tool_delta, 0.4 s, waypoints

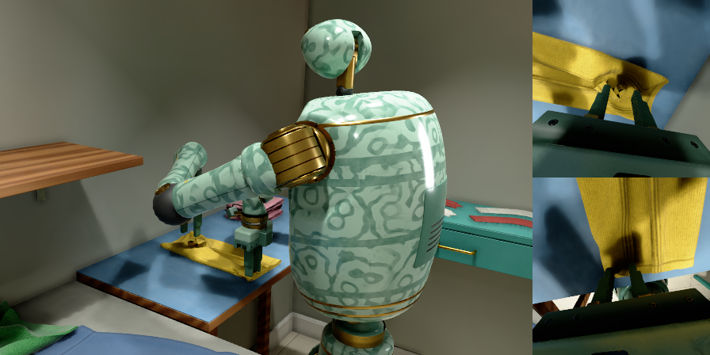R -15 545 1169, 0 100 1, 52 -1 85, 26. L -197 500 1316, 0 100 0, -85 0 53, 37. Base. Camera 566, 1 25 97, 100 -4 0

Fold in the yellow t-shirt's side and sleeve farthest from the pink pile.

R500503502500500500504 B500500500
